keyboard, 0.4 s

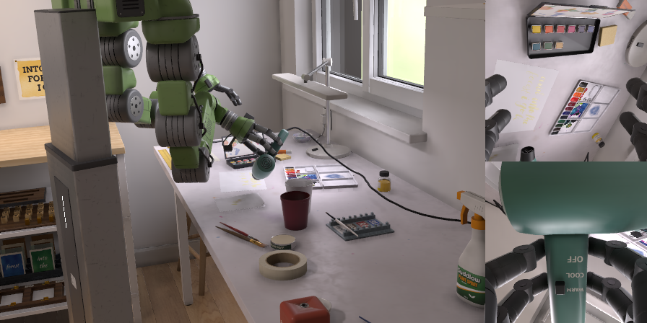R 74 495 1860, 82 56 -15, -19 50 84, 29, tips 18 -22 146, 18 23 146, -18 23 146, -18 -22 146. L -91 441 2214, 51 86 -2, 79 -45 42, 109, tips 19 63 147, 18 -62 147, -18 -63 146, -18 63 147. Base. Camera 649, -1 27 96, 100 5 0

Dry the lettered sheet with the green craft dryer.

R> f1 x15
